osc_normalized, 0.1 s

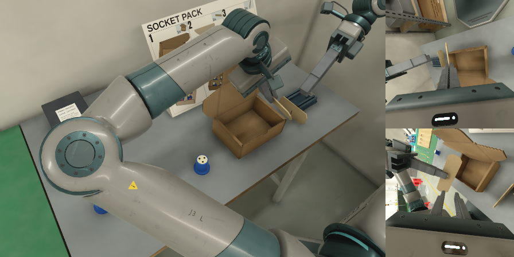R 405 -84 206, -12 78 -61, 23 -58 -79, 30. L 444 -1 196, -2 -50 -86, 9 86 -50, 2. Base. Camera 137 455 694, 52 -36 -78, -56 -83 0

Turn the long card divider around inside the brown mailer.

[0.006, -0.036, -0.015, -0.050, -0.048, 0.088, 0.53, 0.006, 0.000, -0.024, 0.031, -0.031, -0.107, 1.00, 0.000, 0.000, 0.000]
